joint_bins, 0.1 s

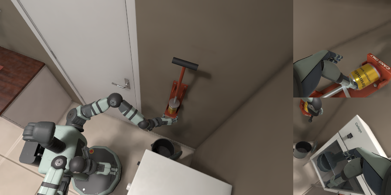R joints 167 29 81 123 79 -35 5, 336 -92 1250, 0 0 -100, 100 0 0, 81, tips 13 -10 103, 18 89 104, 3 90 105, -11 90 102. L joints 120 18 39 80 51 34 -71, 691 304 1062, 32 81 -50, -94 34 -5, 81, tips 13 8 104, 18 -85 106, 3 -87 105, -11 -87 102. Torso joints 749. Camera 549 -208 2261, -3 48 -88, 100 6 0

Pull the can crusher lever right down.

128 128 128 128 128 128 128 255 128 128 128 128 128 128 128 128 128 128 128 128 136 135 133 130 125 115 127 253 128 128 128 128 128 128 128 128 128 128 128 128 128
